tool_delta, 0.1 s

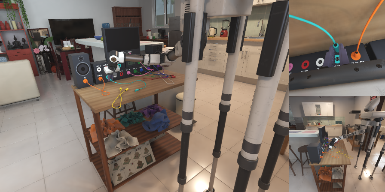R -286 363 1230, -31 85 44, -81 0 -58, 12. Base. Camera 1209, -2 39 92, 100 5 0

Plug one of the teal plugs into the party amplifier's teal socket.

R500500500500500500488
